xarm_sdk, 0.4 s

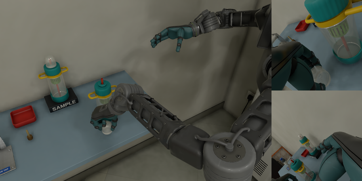R 456 50 256, 18 92 -35, 98 -20 -1, 96, tips 15 -12 123, 21 106 124, 4 106 125, -13 106 121. L 570 383 50, -2 -1 -100, -99 -16 2, 31, tips 15 -22 124, 25 -68 126, 6 -67 125, -10 -40 60. Base. Camera 231 874 727, 31 -70 -65, -92 -40 0
right.set_servo_cartesian([456.0, 50.1, 255.5, -179.1, -69.5, 77.9])
right.set_gripper_position(850)
right.move_thumb(14.8, -12.4, 122.8)
right.move_index(21.5, 106.1, 124.1)
right.move_middle(4.3, 106.1, 125.5)
right.move_ring(-12.5, 106.5, 121.2)
left.set_servo_cartesian([570.4, 382.5, 49.6, 178.8, -0.1, -80.5])
left.set_gripper_position(271)
left.move_thumb(14.5, -22.2, 124.4)
left.move_index(24.7, -68.3, 126.1)
left.move_middle(5.8, -67.1, 125.3)
left.move_ring(-9.7, -40.2, 59.6)
base.move(0.0, 0.0, 0.0)

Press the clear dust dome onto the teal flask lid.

right.set_servo_cartesian([456.2, 50.1, 255.5, -179.1, -69.5, 77.9])
right.move_thumb(14.8, -12.5, 122.8)
right.move_index(21.5, 106.1, 124.2)
right.move_middle(4.4, 106.3, 125.4)
right.move_ring(-12.5, 106.7, 121.2)
left.set_servo_cartesian([574.7, 378.0, 139.8, 178.9, -0.2, -83.1])
left.set_gripper_position(141)
left.move_thumb(16.0, -39.3, 120.1)
left.move_index(22.7, -57.3, 123.0)
left.move_middle(6.3, -61.0, 122.8)
left.move_ring(-9.7, -41.2, 57.0)
base.move(-0.1, 0.1, 0.0)
